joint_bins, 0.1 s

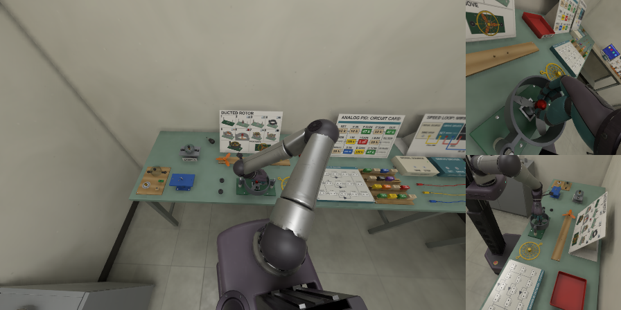R joints 38 72 49 117 74 -80 -17, 426 -76 87, 0 0 -100, 13 -99 0, 17, tips 16 29 124, 24 62 125, 5 61 126, -10 43 56, -22 41 51. Torso joints 836. Base. Head -10 52. Camera 16 140 895, 61 -11 -79, -17 -99 0

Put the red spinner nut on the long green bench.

134 122 119 137 97 146 111 5 128 128 128 128 128 128 128 128 128 128 128 128 128 128 128 128 128 128 128 128 128
